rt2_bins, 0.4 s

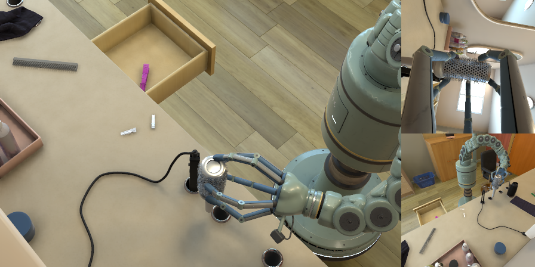R 528 313 1152, 90 -43 -4, -28 -65 71, 80, tips 0 -58 191, 47 -15 191, 31 43 191, -15 21 191, -52 -17 191. Camera 639 847 2222, -7 -51 -86, -100 10 2

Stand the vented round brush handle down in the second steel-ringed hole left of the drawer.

0 107 118 111 130 128 126 164 128 128 128 128 128 128 128 128 128 128 128 128 128 128 128
